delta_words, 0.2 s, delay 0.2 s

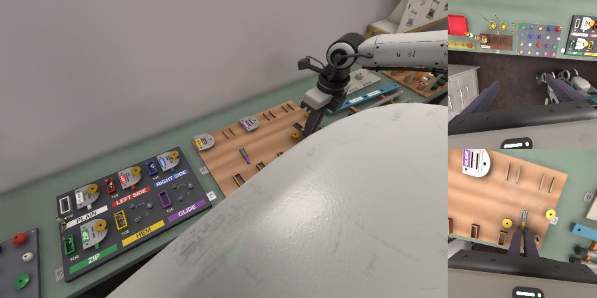R 263 497 453, 0 100 0, 81 0 59, 8. L -505 207 -144, 0 100 0, 74 0 67, 128. Base. Head -42 52. Camera 511, 0 79 61, 100 0 0

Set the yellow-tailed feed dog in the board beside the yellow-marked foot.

R up 5 tipaway 0 close 3 B500500500
